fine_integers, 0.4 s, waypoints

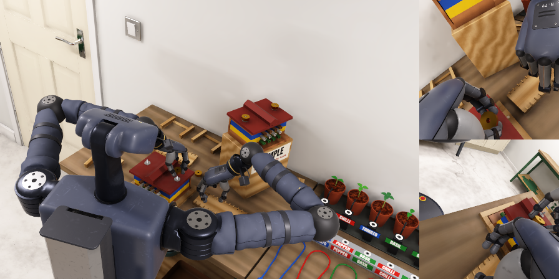R 379 -196 93, 0 0 -100, -19 98 0, 36, tips 15 21 124, 24 72 125, 6 72 125, -10 40 66, -22 39 60. L 427 -55 131, -14 -14 -98, -82 56 4, 15, tips 16 -31 124, 24 -62 125, 6 -62 125, -10 -43 56, -22 -42 51. Base. Camera -672 -394 1153, 78 17 -61, 26 -96 7
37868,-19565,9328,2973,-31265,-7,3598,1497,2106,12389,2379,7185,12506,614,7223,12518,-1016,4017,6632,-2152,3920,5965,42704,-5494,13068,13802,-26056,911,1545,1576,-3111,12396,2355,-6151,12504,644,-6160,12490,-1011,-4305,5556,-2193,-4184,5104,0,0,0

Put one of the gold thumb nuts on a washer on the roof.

37848,-19566,9341,2973,-31266,-8,3617,1507,2089,12390,2376,7192,12504,610,7271,12568,-1023,4023,6648,-2114,3987,5937,42635,-5459,11157,13805,-26062,907,81,1584,-4218,11995,2248,-5531,12279,628,-5612,12256,-1024,-4335,5531,-2153,-4182,5106,-1,0,-1
